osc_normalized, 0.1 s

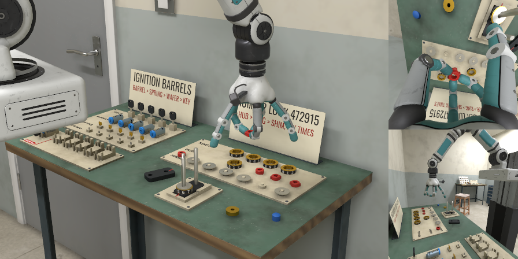R 603 -50 132, 1 0 -100, 50 87 0, 18, tips 0 -17 132, 93 -30 143, 10 15 133, -10 13 132, -93 -30 143. Base. Camera -225 -894 593, 58 74 -35, 78 -62 -1

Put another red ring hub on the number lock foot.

[-0.088, 0.035, 0.001, 0.005, 0.007, -0.114, 0.96, 0.000, 0.000, 0.000, 0.000, 0.000, 0.000, 0.000, 0.000, 0.000, 0.000, 0.000, 0.000, 0.000, 0.000, 0.000, 0.000, 0.000, 0.000]
